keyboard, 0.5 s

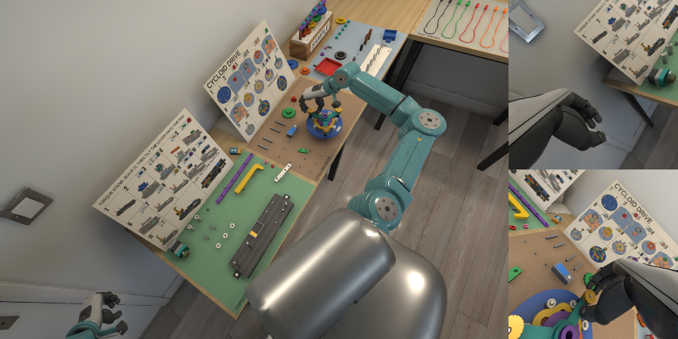R 123 827 703, 1 100 0, -89 1 46, 30, tips 15 24 124, 24 69 125, 6 69 125. L -496 773 2, 0 100 0, 63 -1 -78, 16, tips 15 -31 125, 24 -63 126, 7 -63 126. Base. Camera 916, -11 87 47, 99 13 0

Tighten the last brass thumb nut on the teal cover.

R> r1 q50 x9 thumb 0 5 0 index 0 -4 0 middle 0 -5 0
